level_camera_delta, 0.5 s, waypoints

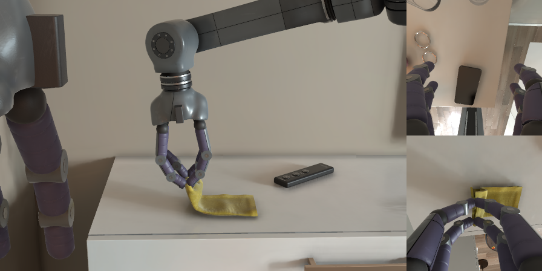R -28 369 936, 11 99 0, 99 -11 5, 0, tips 22 -5 176, 22 8 177, -22 7 177, -22 -10 177. L -114 168 220, 0 100 0, -5 0 100, 151, tips 22 88 176, 22 -88 176, -22 -88 176, -22 88 176. Camera 444, 0 29 96, 100 -1 0

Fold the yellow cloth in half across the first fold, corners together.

R463537507500500493500t500529483i500459473m500459472r500541474 L500500500500500500500
